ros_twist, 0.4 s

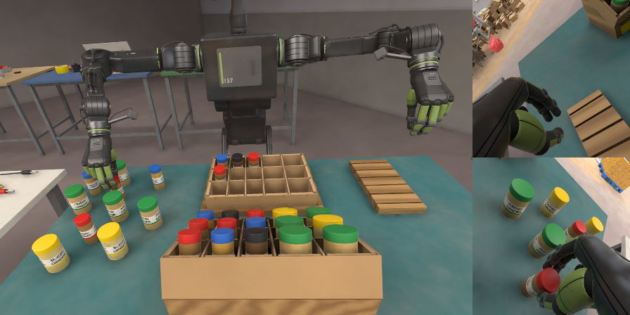R 490 -386 875, -1 0 -100, 99 17 -1, 30, tips 15 24 124, 24 68 126, 6 69 125, -10 40 65, -21 39 58. L 481 457 1005, 0 -1 -100, -100 0 0, 15, tips 15 -32 124, 24 -62 126, 7 -62 125, -10 -41 66, -21 -39 59. Base. Camera 1116 46 1317, -85 -7 -51, -4 100 -7

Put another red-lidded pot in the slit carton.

right_twist: {linear: {x: 0.002, y: 0.010, z: 0.108}, angular: {x: 0.00, y: 0.00, z: 0.00}}
right_gripper: {position: 0.015}
right_thumb: {thumb_x: 0.000, thumb_y: 0.000, thumb_z: 0.000}
right_index: {index_x: 0.000, index_y: -0.002, index_z: -0.002}
right_middle: {middle_x: 0.000, middle_y: -0.003, middle_z: -0.003}
right_ring: {ring_x: 0.000, ring_y: 0.000, ring_z: -0.006}
right_little: {little_x: -0.001, little_y: 0.000, little_z: -0.003}
left_twist: {linear: {x: 0.001, y: 0.000, z: 0.000}, angular: {x: 0.00, y: 0.00, z: 0.00}}
left_gripper: {position: 0.015}
left_thumb: {thumb_x: 0.000, thumb_y: 0.000, thumb_z: 0.000}
left_index: {index_x: 0.000, index_y: 0.000, index_z: 0.000}
left_middle: {middle_x: 0.000, middle_y: 0.000, middle_z: 0.000}
left_ring: {ring_x: 0.000, ring_y: 0.000, ring_z: 0.000}
left_little: {little_x: 0.000, little_y: 0.000, little_z: 0.000}
cmd_vel: {linear: {x: 0.000, y: 0.000}, angular: {z: 0.000}}
